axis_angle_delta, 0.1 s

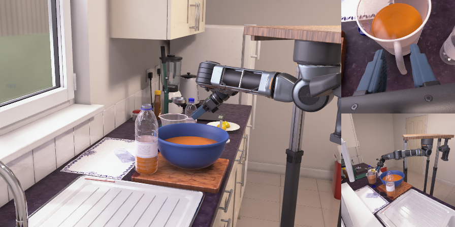R 316 -691 1066, 58 -47 -67, -63 -78 0, 36. Camera 1347 880 1565, -48 -84 -25, -87 49 2

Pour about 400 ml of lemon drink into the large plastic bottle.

position: 0.0 0.0 -0.3
